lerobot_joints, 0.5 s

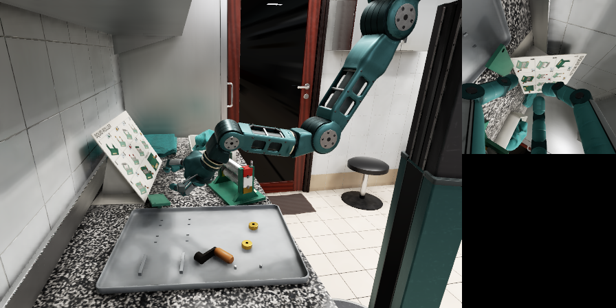R joints -27 24 78 -19 -75 60, 649 134 1023, 86 -39 -33, 19 -35 92, 30, tips 0 -43 153, 12 7 153, -12 7 152. Torso joints 809. Base. Camera 334 875 1358, 17 -93 -33, -98 -18 1
{"j1.pos": -27.3, "j2.pos": 23.6, "j3.pos": 78.1, "j4.pos": -18.6, "j5.pos": -74.7, "j6.pos": 60.4, "grip.pos": 20, "thumb_x.pos": 0.0, "thumb_y.pos": -42.5, "thumb_z.pos": 152.8, "index_x.pos": 12.1, "index_y.pos": 7.0, "index_z.pos": 152.6, "middle_x.pos": -11.9, "middle_y.pos": 6.9, "middle_z.pos": 152.3, "t1.pos": 809.5, "forward.pos": 0.0, "left.pos": 0.0, "turn_left.pos": 0.0}

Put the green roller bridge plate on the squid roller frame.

{"j1.pos": -27.4, "j2.pos": 23.5, "j3.pos": 78.1, "j4.pos": -18.6, "j5.pos": -74.7, "j6.pos": 60.4, "grip.pos": 20, "thumb_x.pos": 0.0, "thumb_y.pos": -42.5, "thumb_z.pos": 152.8, "index_x.pos": 12.0, "index_y.pos": 6.9, "index_z.pos": 152.7, "middle_x.pos": -11.7, "middle_y.pos": 6.5, "middle_z.pos": 152.6, "t1.pos": 771.5, "forward.pos": 0.0, "left.pos": 0.0, "turn_left.pos": 0.0}
